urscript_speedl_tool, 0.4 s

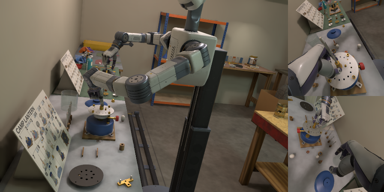R -166 404 1592, 0 100 0, -60 0 -80, 27, tips 15 18 124, 15 76 125, 6 44 75, -10 40 67, -21 39 60. L -159 536 1313, 33 94 10, 34 -3 -94, 13, tips 15 -27 125, 16 -66 125, 6 -43 71, -10 -41 64, -22 -40 57. Base. Camera 1538, 5 33 94, 99 -15 0

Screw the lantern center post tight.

speedl(in_tool([0.000, 0.000, 0.000, 0.00, 0.00, 0.00]), a=5) # right
rq_move(182) # right
set_thumb([0.000, 0.000, 0.000]) # right
set_index([0.000, 0.000, 0.000]) # right
set_middle([0.000, 0.000, 0.000]) # right
set_ring([0.000, 0.000, 0.000]) # right
set_little([0.000, 0.000, 0.000]) # right
speedl(in_tool([0.005, 0.003, 0.001, 0.53, 0.02, -1.42]), a=5) # left
rq_move(222) # left
set_thumb([0.000, 0.000, 0.000]) # left
set_index([0.000, 0.000, 0.000]) # left
set_middle([0.000, 0.001, 0.006]) # left
set_ring([0.000, 0.001, 0.005]) # left
set_little([0.002, 0.002, 0.005]) # left
set_base([0.000, 0.000, 0.000])
